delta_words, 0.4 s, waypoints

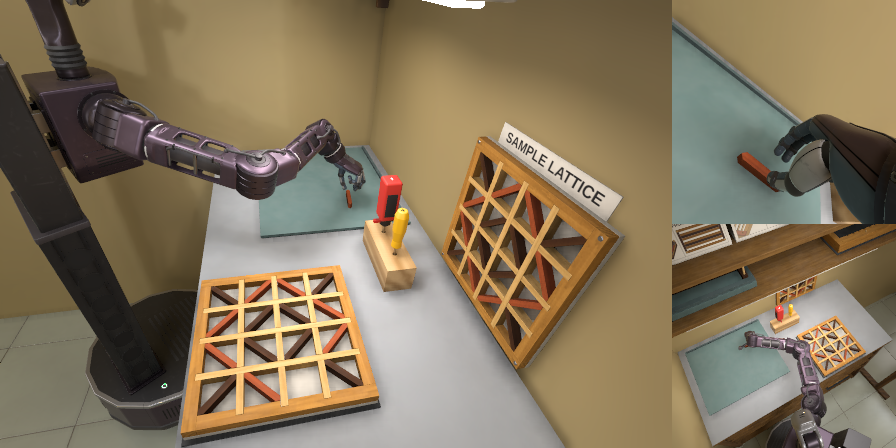R 70 547 904, 0 100 0, 100 0 7, 19, tips 13 24 104, 20 55 105, 6 55 105, -8 34 55, -18 33 50. Base. Camera 614, 3 61 79, 100 -5 0

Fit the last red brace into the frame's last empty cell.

R down 42 near 2 tipaway 0 close 1t500500500m500500500r500499499l500500500
